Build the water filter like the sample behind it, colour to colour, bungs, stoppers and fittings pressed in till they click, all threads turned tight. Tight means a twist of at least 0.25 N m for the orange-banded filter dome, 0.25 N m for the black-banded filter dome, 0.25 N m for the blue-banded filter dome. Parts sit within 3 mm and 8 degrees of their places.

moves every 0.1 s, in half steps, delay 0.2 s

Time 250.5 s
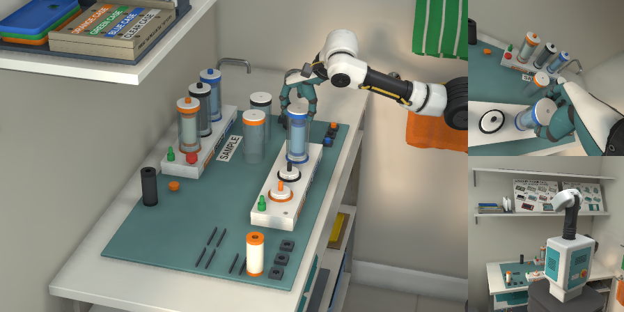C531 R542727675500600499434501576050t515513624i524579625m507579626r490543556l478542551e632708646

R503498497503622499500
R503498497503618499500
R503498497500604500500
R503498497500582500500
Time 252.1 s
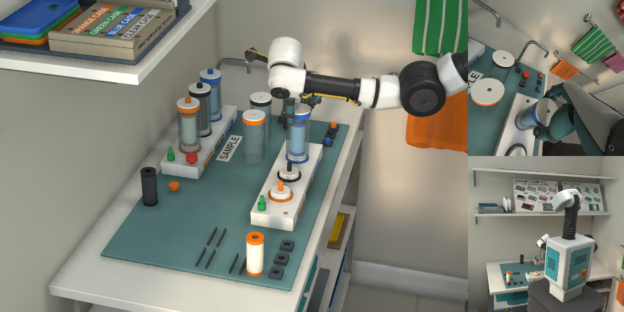C531 R541728675500600499542500591061t515508625i524583626m507584626r490543556l478542551e608693631

R505494498500392500500r500498506l501498506
R503496497500390500500r500499505
R501496498502392501500l501500504
R501496498500392500500r500500502l501500502
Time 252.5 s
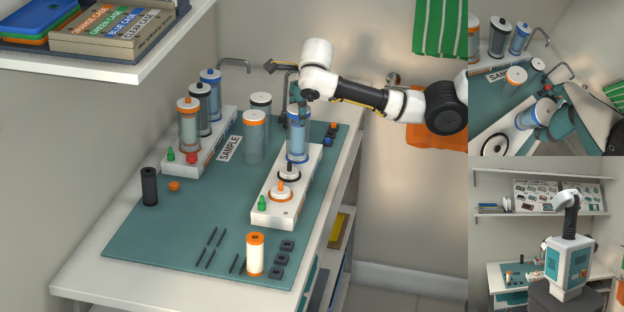C531 R542728675501600500472501596061t515508625i524585626m507585626r490540564l478539557e624706637

R501496498500390500500r500500501
R501496498500390500500l500500501
R502496496499392502500
R503496497497392501500
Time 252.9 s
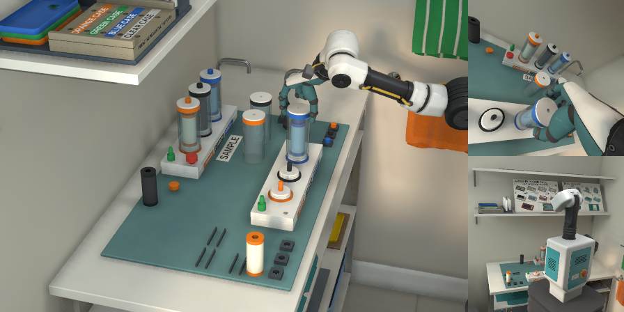C531 R542728675501600501414500551061t515509625i524585626m507585626r490540566l479539559e638707654

R503496499498392499500
R500496500498396499500
R498496499498400499500
R500496500498402499500
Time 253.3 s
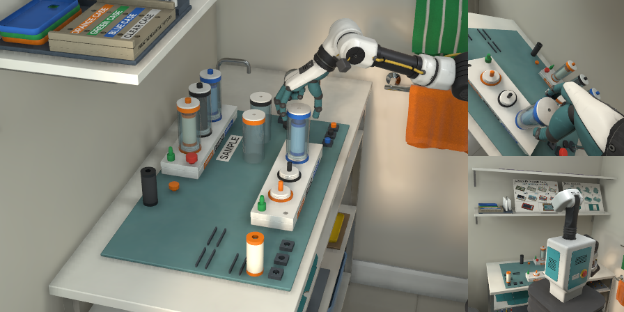C531 R542728675501600501402501479061t515509625i524585626m507585626r490540566l479539560e642697671

R500496500498400499500
R500494500498396499500
R502494496497420501500
R502494495497458501500
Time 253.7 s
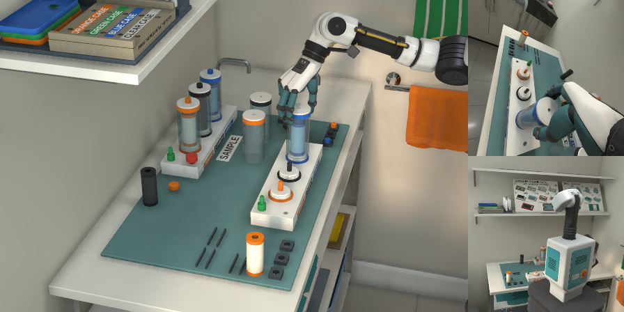C531 R542728675501600501437501422061t515509625i524585626m507585626r490540566l479539560e629689670

R503496497500488500500
hold
hold
R503498499500504500500t500506500i500493500m500493500
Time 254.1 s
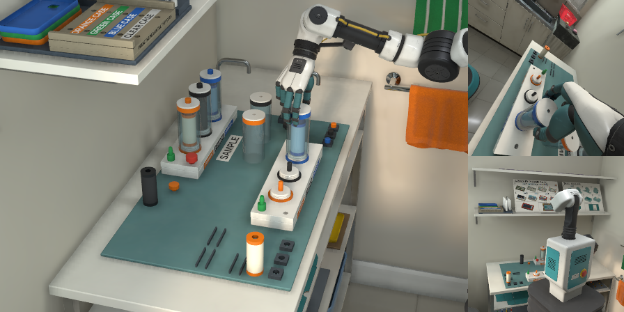C531 R542728675500600500453500412061t515509625i524585626m507585626r490540566l479539560e624687668

R501498498500512500500t500511500i500488500m500488500
R503498499502538501500t500511500i500488500m500488500
R504496500502568501500t500503500i500499500m500498499
R504496500500588500500t501515498i499496499m499495498r500500498l500500498
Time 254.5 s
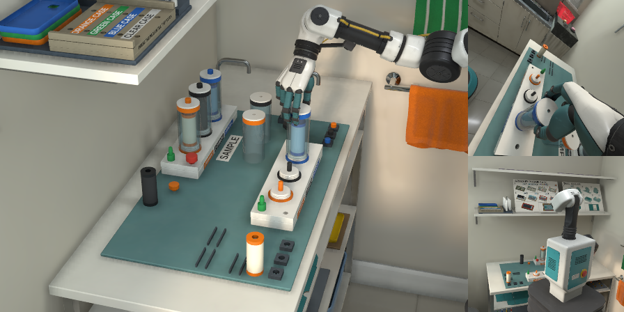C531 R541728674500600500444500417052t515512625i524579626m507579626r490540566l479539560e627688670

R504498500500598500500t502525495i498490498m499490496r500500497l501500497
R503496499500602500500t503528494i498486497m499486496
R502496496502602501500t503527494i498483497m500483496r500500497l501501497
R502496496502604501500r500500497
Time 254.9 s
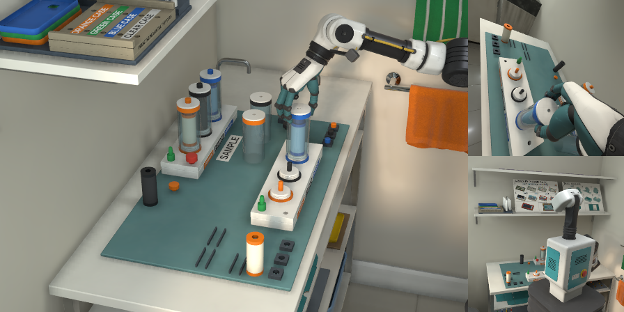C531 R542728675501600500406501467051t515515624i524581625m506580625r490540564l479539557e641695672

R501496498502606501500l500500498
R503496499500614500500t502527494r500500497l500500498
R503496499500618500500
R503496499503620499500r500501497l500501498
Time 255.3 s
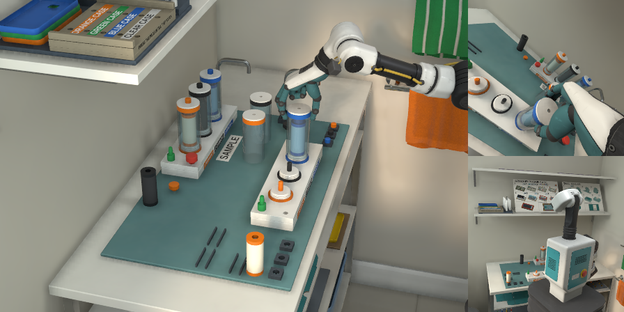C531 R542728675500600499408501539050t516514624i524580625m507579625r490540561l479540555e640706658

R503496499503622499500
R503496499503622499500
R503496499503620499500m499485496r500501498l500501498
R503496497501622498500
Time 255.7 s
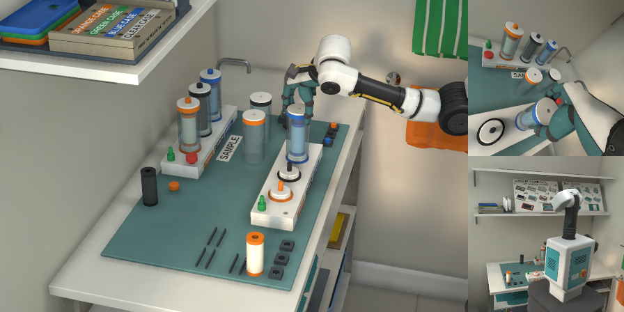C531 R542728675500600499466501594050t516514624i524579625m507579625r490541558l478541553e626706638

R503496497500616500500
R503494497502608501500t501529494i498485498r500501499
R503494497503584499500
R505494498501554498500
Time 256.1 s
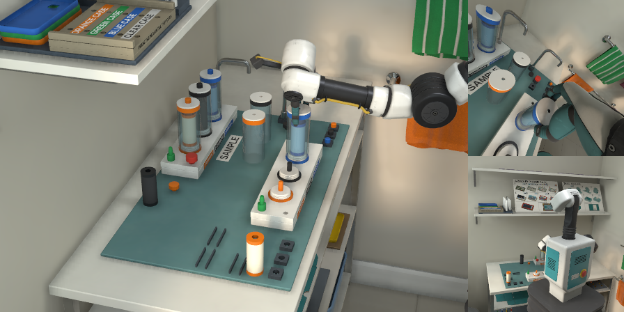C531 R542728675500600500544500590050t516514624i524579625m506579625r490542556l478542551e608693631

R505494498500526500500
hold
hold
hold
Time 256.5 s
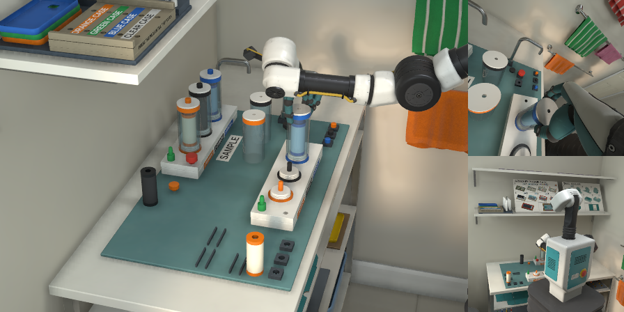C531 R542728675501600500565500576050t516514624i524579625m506579625r490542556l478542551e602686631

Rt501516498i499491499m500492498
R503496497500496500500t500501500i500499500m500499500
R503496497500492500500t500498500i500502500m500502500
R503496497500484500500t500496500i500504500m500504500
R503496499500460500500t499495500i500506500m500506500r500499502l500499501
R503496499500432500500t499496500m500504500r500499504l500499503
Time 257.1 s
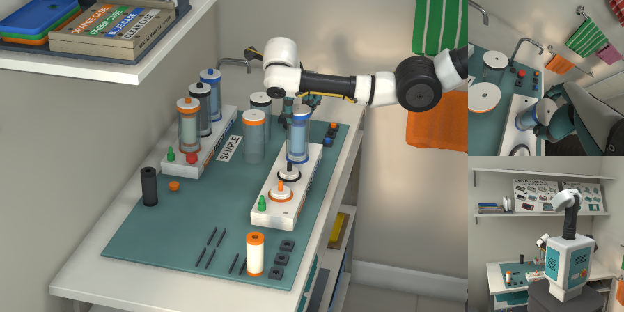C531 R542728675501600500561500579055t516511625i524582626m506581626r490542556l478542551e603688631

R503498499500408500500t499499500i500501500
R503496499502398501500r500499506l501499505
R503496499500392500500t500502500
R503496499500390500500t500501500r500499504l500500503
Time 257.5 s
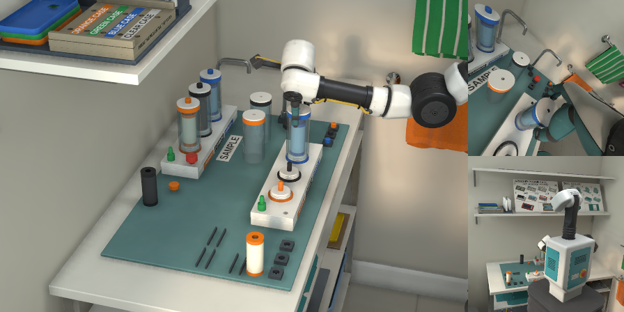C531 R542728675501600500510500600062t515508625i524585626m506585626r490541560l478540554e616700633

R503496499500390500500l500500502
R502496496499392502500r500500502l500500502
R502496496499392502500
R502496496500390500500
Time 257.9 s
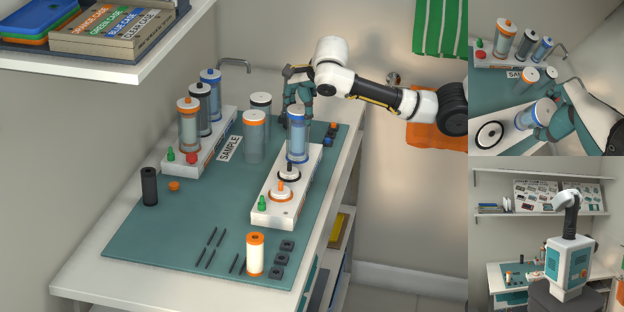C531 R542728675501600500439500579061t515509625i524584626m506585626r490540564l478540558e631708644

R501496498500390500500l500499501
R501496498498390499500
R501496498498394499500r500500501
R503498499498398499500
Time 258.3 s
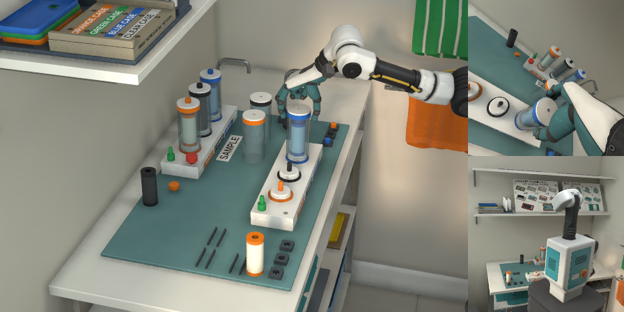C531 R542728675501600501401501515061t515509625i524584626m506585626r491540565l478539559e642703663

R501496498497398501500
R500496500496400498500
R500496500496400498500
R500496500498400499500
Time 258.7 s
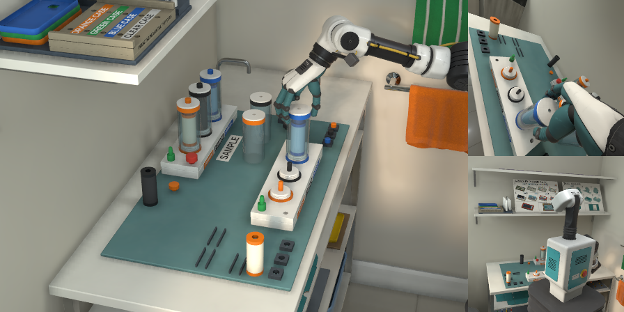C531 R542728675501600501415501448061t515509625i524584626m506585626r491540566l478539560e638693672

R501496498499422502500
R502494496499458502500
hold
hold
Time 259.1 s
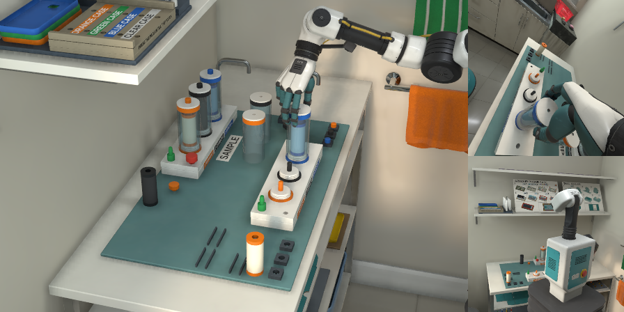C531 R542728675500600500452500412061t515509625i524584626m506585626r491540566l478539560e624687668

hold
R502496496500504500500t500507500i499493500m500493500
R502498496500512500500t500511500i499488500m500488500
R501498498501538498500t500511500i500488500m500488500
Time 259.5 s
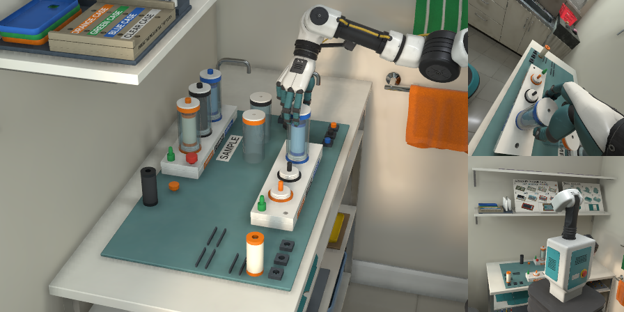C531 R542728675500600500452500412059t515510625i524583626m506584626r491540566l478539560e624687668

R503496499501568498500t500503500i500499500m500498499
R504498500500590500500t501515498i499496499m500495498r500500498l501501498
R504498500501598503500t502526495i498491498m500490496r500500497
R503496499501600503500t503528494i498487498m500486496l501501497
